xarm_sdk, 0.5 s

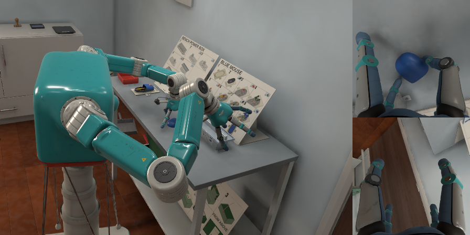R 522 -313 270, 77 -5 -64, 60 38 70, 126, tips 0 -73 123, 72 0 123, 0 72 123, -72 0 123. L 457 188 21, 4 3 -100, -61 79 0, 63, tips 0 38 123, 92 0 112, 0 -38 123, -96 0 109. Base. Camera 50 -1134 795, 26 84 -48, 96 -25 10
right.set_servo_cartesian([522.1, -312.6, 270.0, 132.4, 18.9, 103.0])
right.set_gripper_position(850)
right.move_thumb(0.0, -72.6, 123.2)
right.move_index(72.4, 0.0, 123.3)
right.move_middle(0.0, 72.4, 123.3)
right.move_ring(-72.4, 0.0, 123.2)
left.set_servo_cartesian([456.7, 188.1, 21.1, -179.8, 3.1, -142.2])
left.set_gripper_position(424)
left.move_thumb(0.0, 38.1, 123.3)
left.move_index(91.8, 0.0, 112.5)
left.move_middle(0.0, -38.2, 123.2)
left.move_ring(-96.0, 0.0, 108.6)
base.move(0.0, 0.0, 0.0)

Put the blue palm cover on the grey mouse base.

right.set_servo_cartesian([522.3, -312.7, 269.9, 132.4, 18.9, 103.0])
right.move_thumb(0.0, -72.5, 123.2)
right.move_index(72.3, 0.0, 123.3)
right.move_ring(-72.3, 0.0, 123.3)
left.set_servo_cartesian([456.5, 188.4, 10.8, -179.9, 3.1, -142.2])
left.set_gripper_position(257)
left.move_thumb(0.0, 31.9, 123.0)
left.move_index(95.9, 0.0, 108.9)
left.move_middle(0.0, -31.0, 123.0)
left.move_ring(-96.3, 0.0, 108.3)
base.move(-0.1, 0.0, 0.0)
